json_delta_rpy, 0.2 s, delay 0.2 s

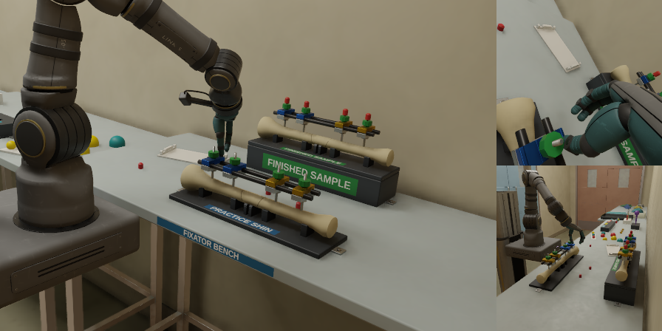R 409 -93 118, 0 0 -100, 86 51 0, 29, tips 10 21 104, 20 62 105, 6 62 105. Base. Camera -392 -775 423, 76 57 -31, 62 -78 7

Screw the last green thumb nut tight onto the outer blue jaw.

{"arm": {"position": {"x": -3.7, "y": -3.7, "z": -0.1}, "grip": 0.44, "thumb": {"thumb_x": 1.4, "thumb_y": -1.3, "thumb_z": -0.3}}}
